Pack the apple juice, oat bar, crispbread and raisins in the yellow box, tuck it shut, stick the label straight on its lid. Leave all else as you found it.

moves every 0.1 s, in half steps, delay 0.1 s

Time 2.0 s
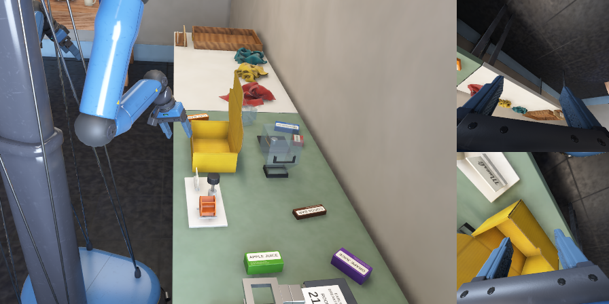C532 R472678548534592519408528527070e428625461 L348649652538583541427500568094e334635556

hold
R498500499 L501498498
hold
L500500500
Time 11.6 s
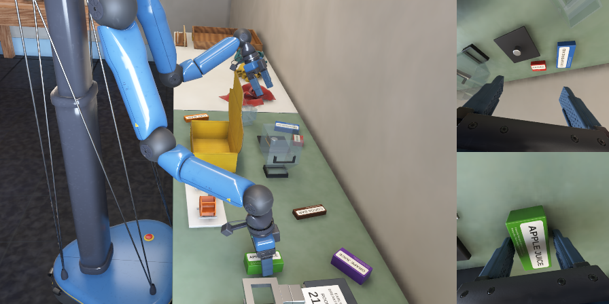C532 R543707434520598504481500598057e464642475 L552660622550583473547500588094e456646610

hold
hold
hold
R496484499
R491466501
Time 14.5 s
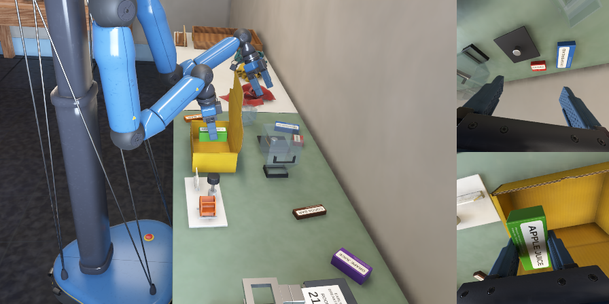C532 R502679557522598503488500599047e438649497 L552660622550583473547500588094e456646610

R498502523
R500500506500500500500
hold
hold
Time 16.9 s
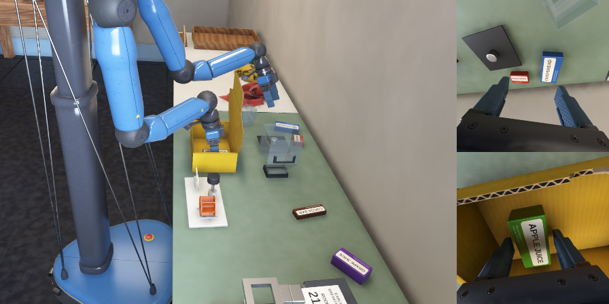C532 R506704561521598502488500599066e441649500 L566678630540590485531502595077e467642613

R489412494503486491500 L556572533508480518500
R497406473504474482500 L538550525505486510500
R509414448505464476500 L522526515502492505500
R516438421508462473500 L511510506
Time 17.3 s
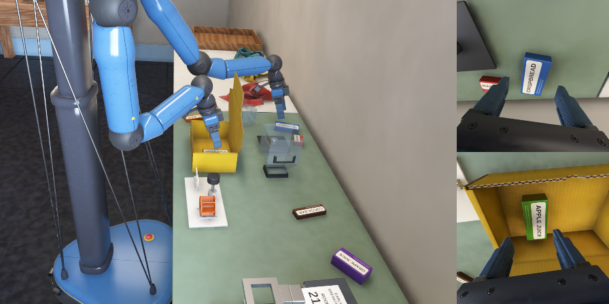C532 R505685557529595509473499596066e437649496 L577692637531595493518501598077e482634616

R522462399510466474500
R524474389509476476500
R524480389510486478500
R524484394509494482500
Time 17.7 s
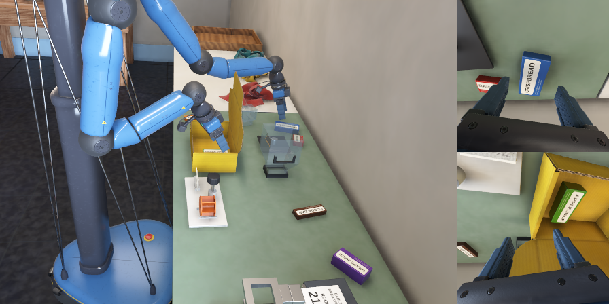C532 R509677535543587523453500588066e420648483 L578693637530595494518500598077e484633617

R523488402507498488500
R518492428
R512496455
R506500477
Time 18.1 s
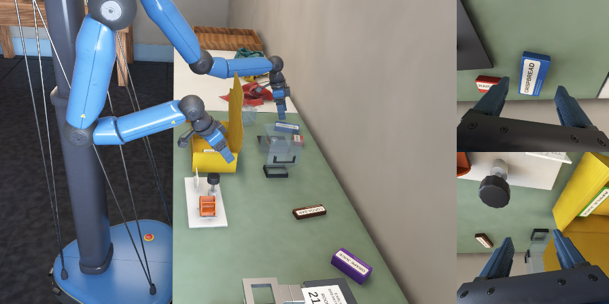C532 R513674517549583528450500587066e408645489 L578693637531595494518500598077e484633617

hold
hold
hold
hold
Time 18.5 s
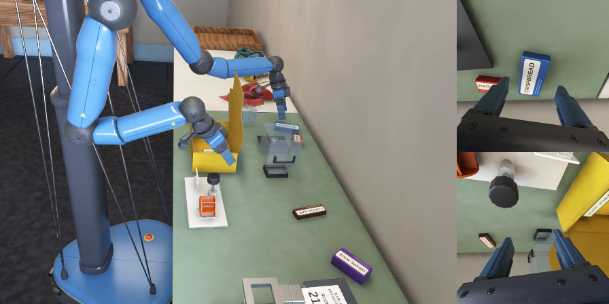C532 R514675515549583528451500587066e408645490 L578693637531595494518500598077e484633617

hold
hold
L501500498
hold
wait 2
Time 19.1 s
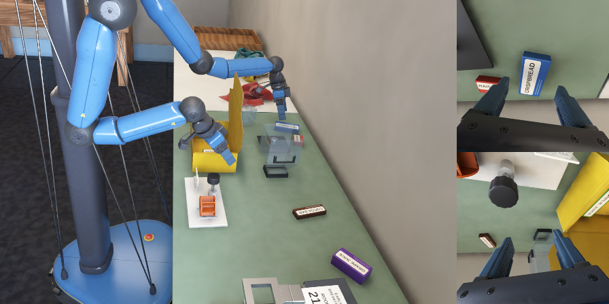C532 R514675515549583528451500587066e408645490 L578693637531595494518500598077e484633617

L507508498
L516520497
L525536496
L529552496
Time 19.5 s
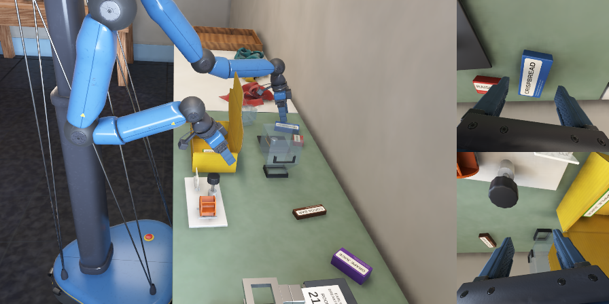C532 R514675515549583528451500587066e408645490 L581696636531595494518500598077e486631617

L525552496
L516544497
L509530499
L504516500
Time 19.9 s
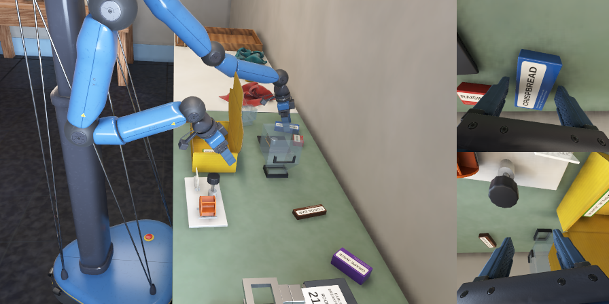C532 R514675515549583528451500587066e408645490 L585707636530595494518500598077e495624618

hold
hold
hold
L500500500500500500475
L500502500
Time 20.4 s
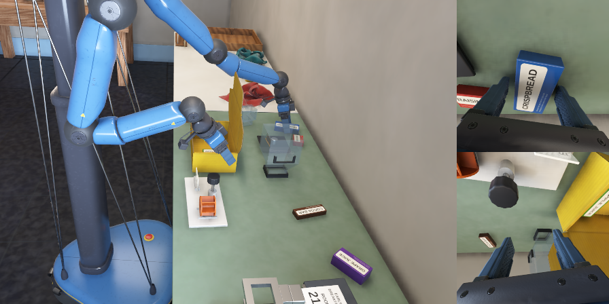C532 R514675515549583528451500587066e408645490 L586708636531595494518500598077e497621619

hold
hold
hold
hold
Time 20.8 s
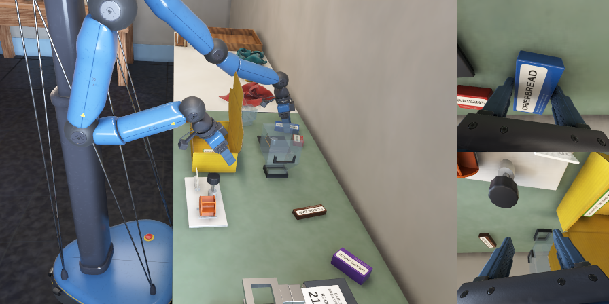C532 R514675515549583528451500587066e408645490 L586709636531595494518500598056e497621619

hold
hold
L497492501
L494480500
L485460501502498501500
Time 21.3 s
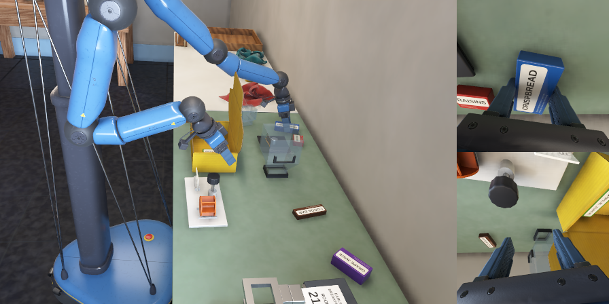C532 R514675515549583528451500587066e408645490 L586708636531595494518500598054e495623619

L475440504502496501500
L458426504503492503500
L440422506506486507500
L422426510511480510500
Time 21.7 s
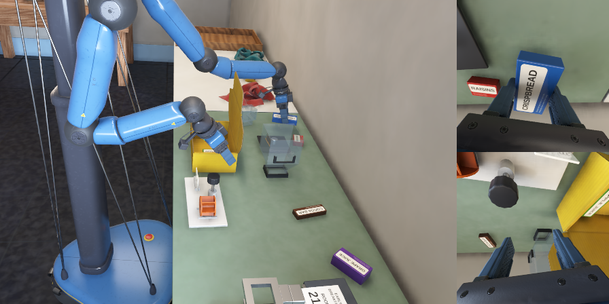C532 R514675515549583528451500587066e408645490 L580696636530595497514499599054e486631616

L407430515514474514500
L395440519518470515500
L387450522520468514500
L384460525523468508500
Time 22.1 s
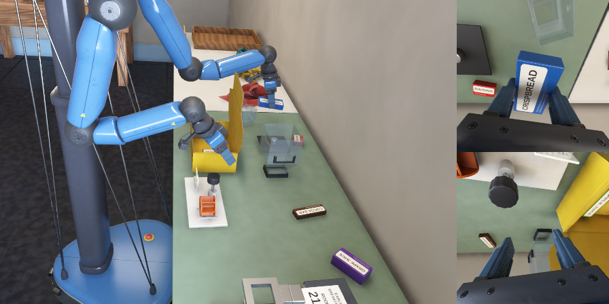C532 R514675515549583528451500587066e408645490 L560680640521597512496489599054e473640612

L384466525523472502500
L381474522522476499500
L380482518518480498500
L380490507511486498500
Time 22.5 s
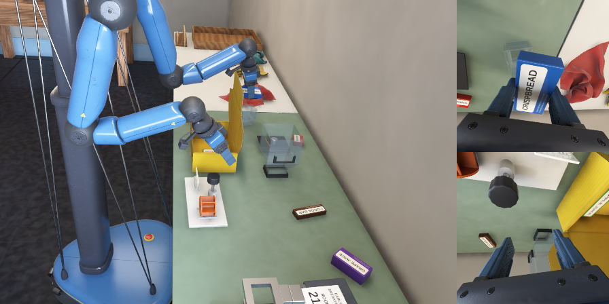C532 R514675515549583528451500587066e408645490 L535673645515594531476473593054e454647607

L381496494508492496500
L386504475499498497500
L395512451491502497500
L418518423484508496500
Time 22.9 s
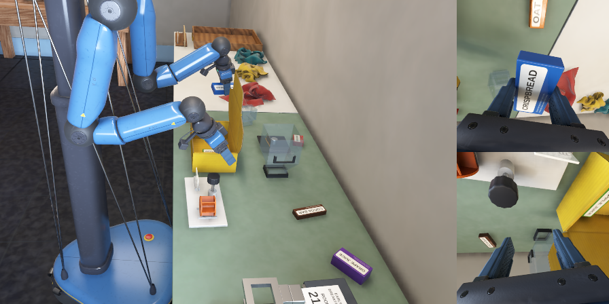C532 R514675515549583528451500587066e408645490 L508671644515592536469469590054e430649600

L442522398479512499500
L470522385477516498500
L492522378477518494500
L506520374478518490500
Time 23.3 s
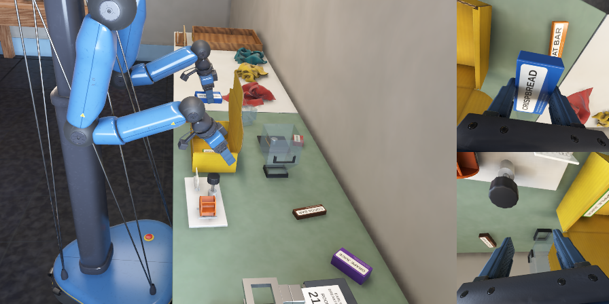C532 R514675515549583528451500587066e408645490 L494675623520595522476483596054e409646596

L516518376481516489500
L520516382486512491500
L521514391490508492500
L518510415493504495500
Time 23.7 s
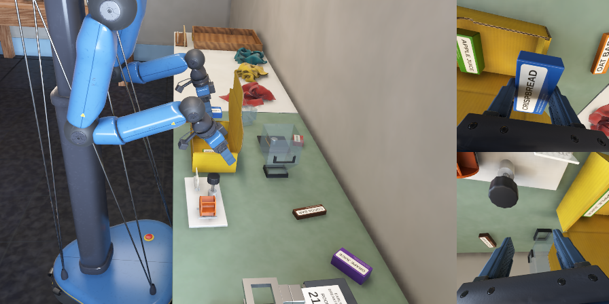C532 R514675515549583528451500587066e408645490 L496679596529596507487497599054e404644607

L514506445
L508504471
hold
hold
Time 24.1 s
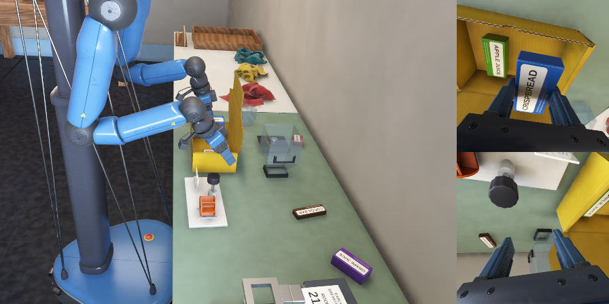C532 R514675515549583528451500587066e408645490 L499681583531595504488499599054e410645612

L500498500
hold
L503510499
L506526500
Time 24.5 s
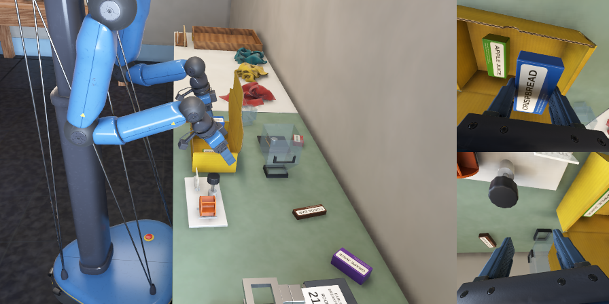C532 R514675515549583528451500587066e408645490 L499681583531595504488500599054e410645611

L510548502
L512566502
L514574503
L515572501
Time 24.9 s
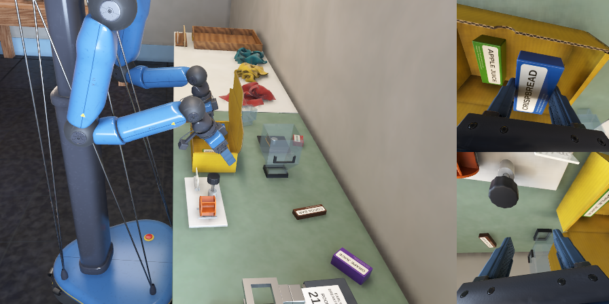C532 R514675515549583528451500587066e408645490 L501691583530595504488500599054e410645611

L513560500
L508546501
L504532501
L500522500
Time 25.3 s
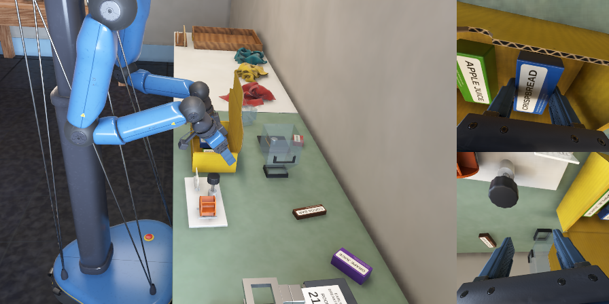C532 R514675515549583528451500587066e408645490 L504705584531595504488500599054e411646610

hold
L500502500
hold
hold
L500500500500500500519
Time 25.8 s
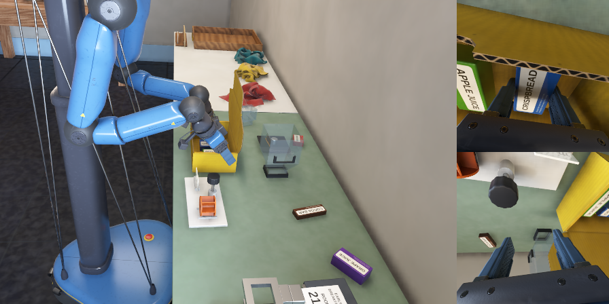C532 R514675515549583528451500587066e408645490 L504708584531595504488500599054e411646610

hold
hold
hold
hold
hold
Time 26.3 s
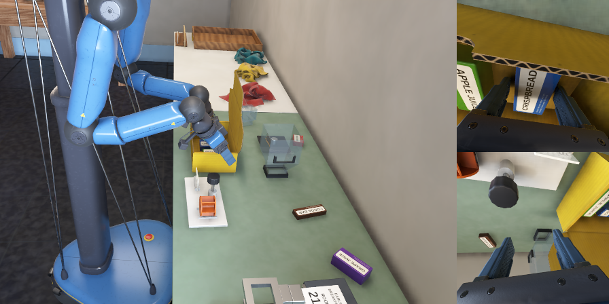C532 R514675515549583528451500587066e408645490 L504708584531595504488500599073e411646610

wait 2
L498492499
L496478500
L491454501
L487426500
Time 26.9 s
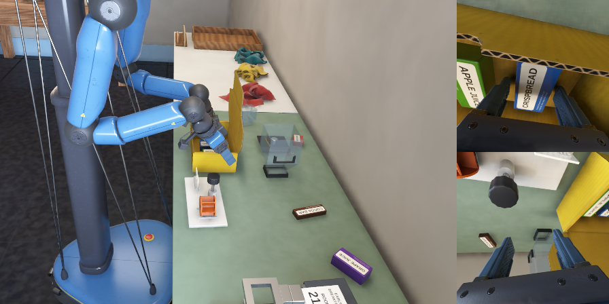C532 R514675515549583528451500587066e408645490 L503706584531595504488500599073e411646610

L484404503499502502500
L484392513500508506500
L489396534502512507500
L501416560501514503500
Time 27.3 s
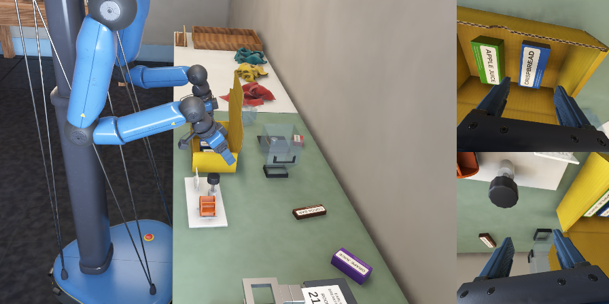C532 R514675515549583528451500587066e408645490 L500686585529596503491500600073e409645610

L511446585500514500500
L520478603502514501500
L522502613506516502500
L523514617506518502500
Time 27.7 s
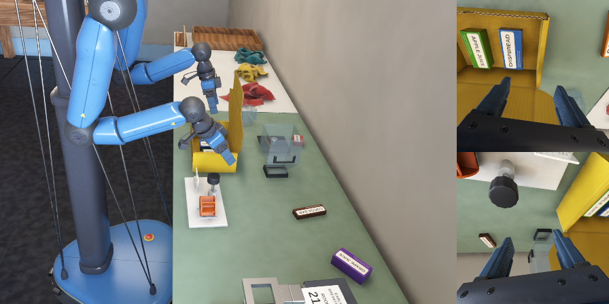C532 R514675515549583528451500587066e408645490 L502673602528596500502500600073e411647601

L525520618506520502500
L523522617504524501500
L522520615501526498500
L521518616500530496500
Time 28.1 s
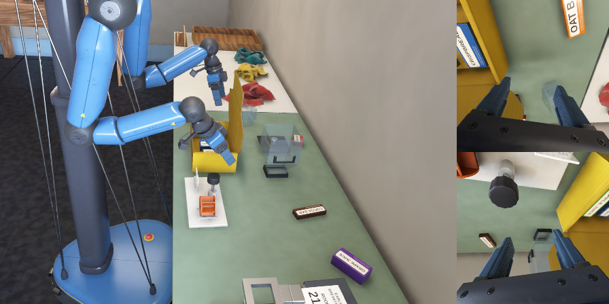C532 R514675515549583528451500587066e408645490 L507677627527596498518497598073e424649597

L519516616499534491500
L519514616496536488500
L519512616495536485500
L519510616495536483500
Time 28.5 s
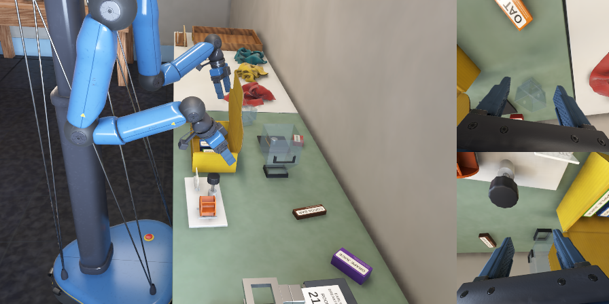C532 R514675515549583528451500587066e408645490 L513681656532594486546498589073e443648611

L520510614495536483500
L519510611495534485500
L517512604493528489500
L514512595491520497500
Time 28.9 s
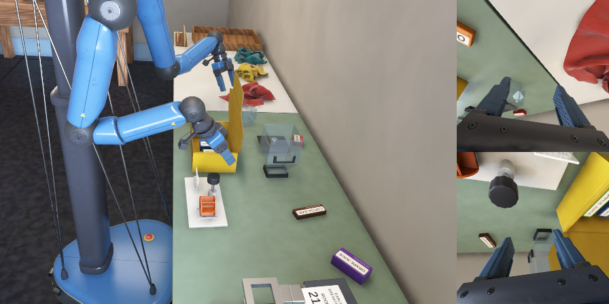C532 R514675515549583528451500587066e408645490 L517683677537589473565496576073e452644628

L511510574491512501500
L508506548
L504504525499500502500
L501500509
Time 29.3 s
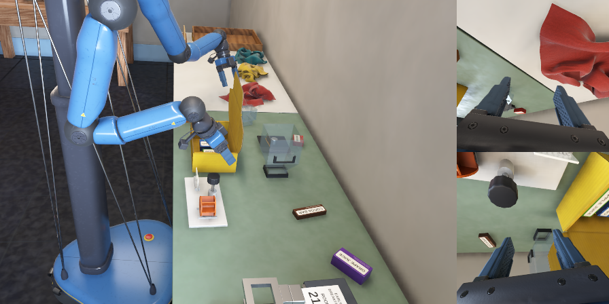C532 R514675515549583528451500587066e408645490 L520685694535586463573500568073e460633646

hold
hold
hold
B500501498
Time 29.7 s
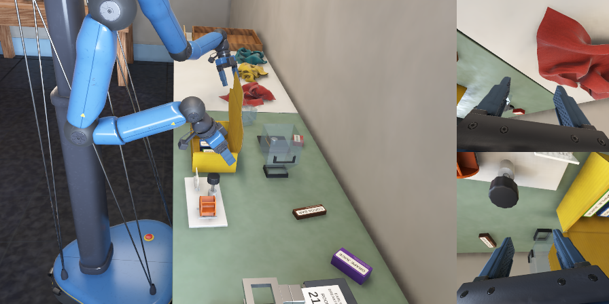C532 R514675515549583528451500587066e408645490 L520685695534587463573500568073e460632647

L500500500 B498503490
B497506478
B495510466
B494513455
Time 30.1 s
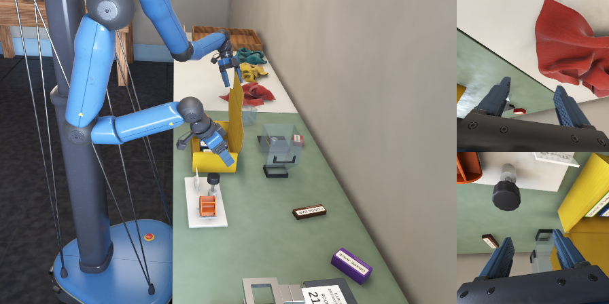C532 R512675513550583526454500589066e405645492 L524686693533587462575500566073e463632647

B493516446
B492518438
B491519432
B491520428
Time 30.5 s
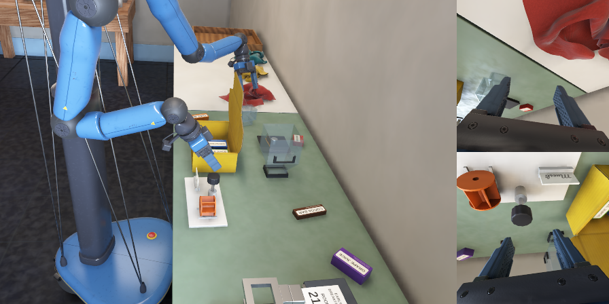C532 R502675505553583518469500595066e394645501 L543686680526587458585500553073e475632645

B491522426
B491522425
B491521427
B491520431
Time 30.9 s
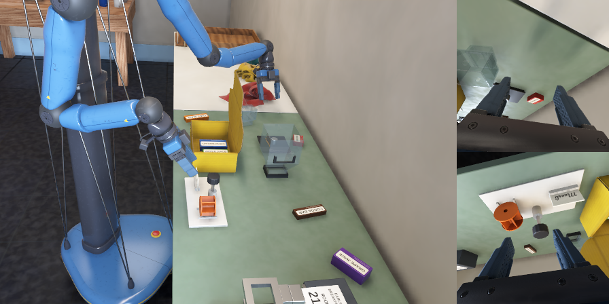C532 R484675494556583503494500600066e377645521 L569686653514587452596500529073e496632635

B492518437
B493516444
B494513453
R501500498 B495510464
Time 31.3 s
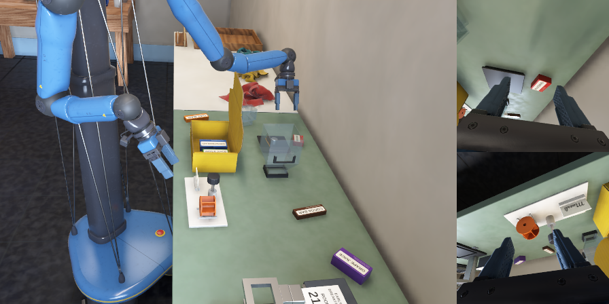C532 R471675491556583494511500599066e371645532 L582686633506587450599500513073e505632629

B497507475
B498504487
hold
hold
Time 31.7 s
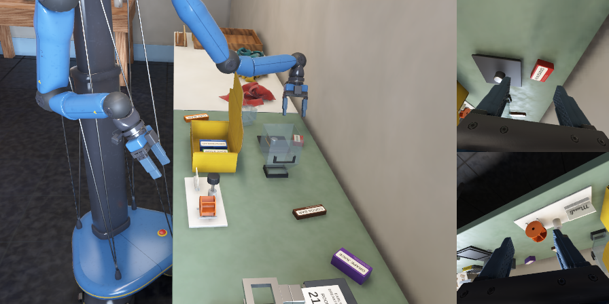C532 R465675489555583489519500598066e369645539 L587686622502587450600500504073e510632624

hold
hold
hold
hold
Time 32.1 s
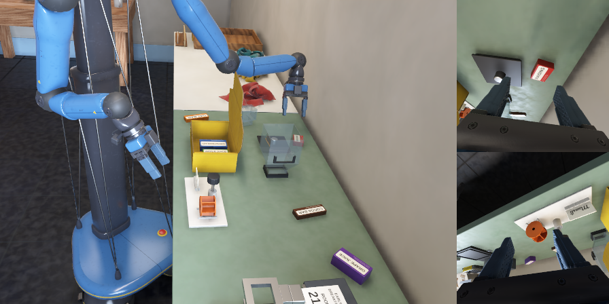C532 R465675489555583489519500598066e369645539 L587686622502587450600500504073e510632624

L505510493502504501493
L511522483506506500500
L519536471509510499500
L526548463513516499500
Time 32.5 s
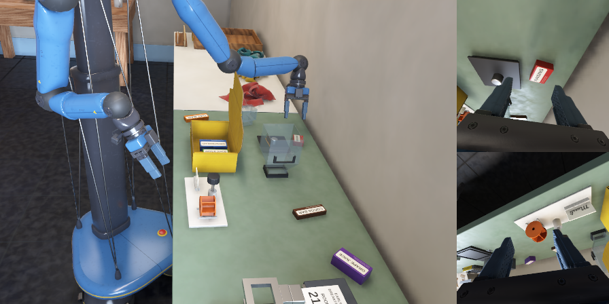C532 R465675489555583489519500598066e369645539 L588689619501588453600500501066e512631624

L527552461513516499500
L522552463511512500500
L511550470506506500500
L502546477
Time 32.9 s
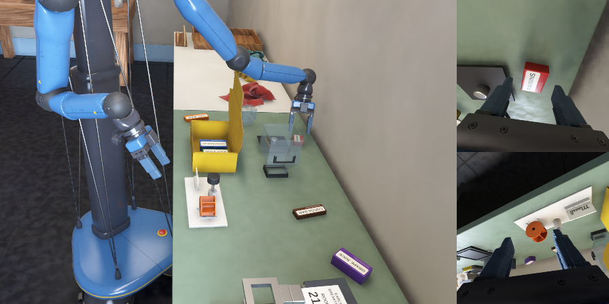C532 R465675489555583489519500598066e369645539 L594701611496592460600500490066e520626619

L499536487
L499522491
L500510496
hold
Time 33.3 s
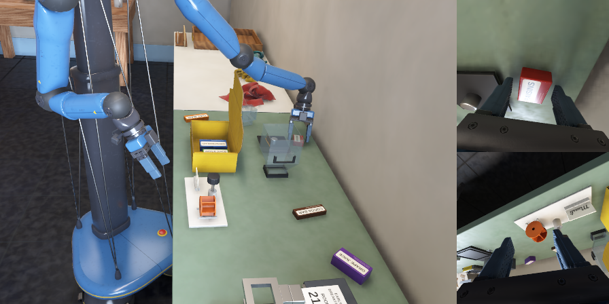C532 R465675489555583489519500598066e369645539 L593708608496592461600500490066e523623618

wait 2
L500500500500500500475
hold
L500500500
L500500500
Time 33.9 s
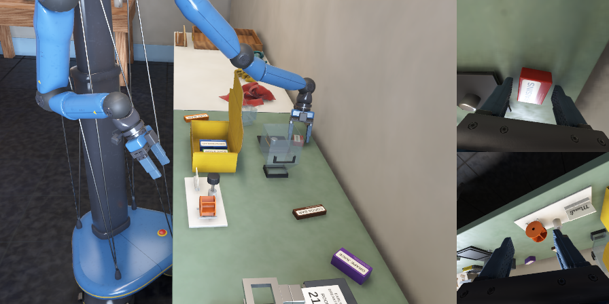C532 R465675489555583489519500598066e369645539 L593708608496592461600500490066e523623618

hold
hold
hold
hold
R501500485 L500484506
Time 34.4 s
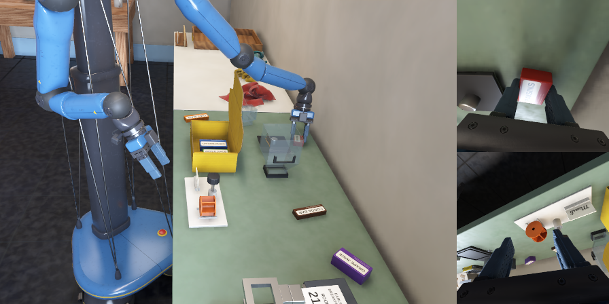C532 R465675489555583489519500598066e369645539 L593708608496592461600500490043e523623618

R503500469 L501462515
R506498443 L498432529498498499500
R508498420 L494408538495494496500
R508498409 L487396542493492491500
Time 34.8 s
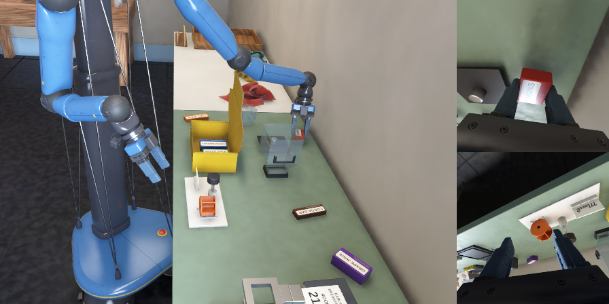C532 R466675482555583489519500598066e374647538 L594700611497592460600500491043e519626619

R507498413 L477396540492490488500
R505498434 L469400533492486482500
R503498458 L463402525490482475500
R501498481 L453398511485480471500
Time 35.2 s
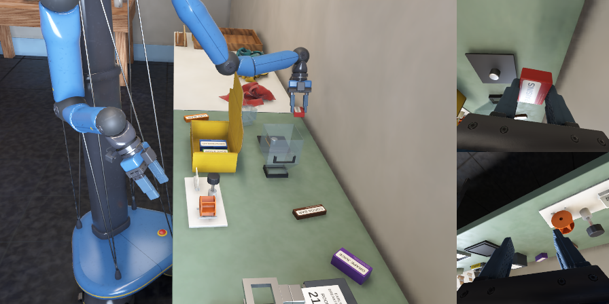C532 R467674464555583490519499598066e387649530 L589677620510589456599489500043e508634622

L446394495481480470500
R498500499 L445394471476482472500
R500500500 L445398446472486477500
L452408423470490483500
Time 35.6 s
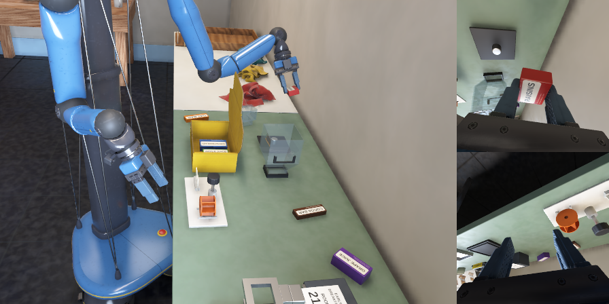C532 R467674462555583489519500598066e388649528 L578654619536578448593469518043e491643620

L457416408470494489500
L461426396472498496500
L464434389475502499500
L468442386478502502500
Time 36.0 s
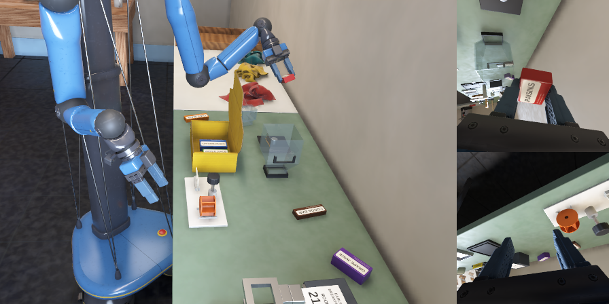C532 R467674461555583489519500598066e388649528 L568635600546562436589465530043e481646615

L471450383483502506500
L474458380486500508500
L477464378490498509500
L475470376490494509500
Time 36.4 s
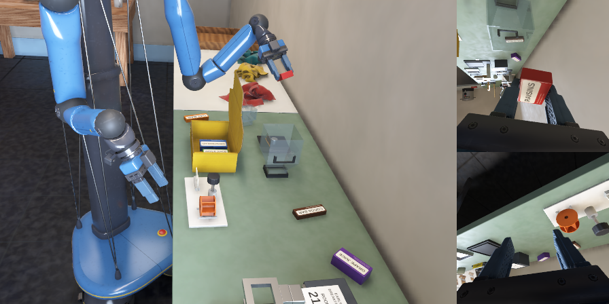C532 R467674462555583489519500598066e388649528 L561624575543556429590473534043e479647609

L475474376491492507500
L473482377493490506500
L471490376493488506500
L467500377495488507500
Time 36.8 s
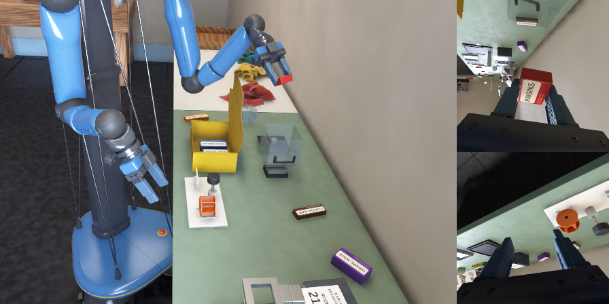C532 R467674462555583489519500598066e388649528 L554619545545555429589481542043e478647600

L461508379499488508500
L453518385500488511500
L445530388502488511500
L437542398502488511500
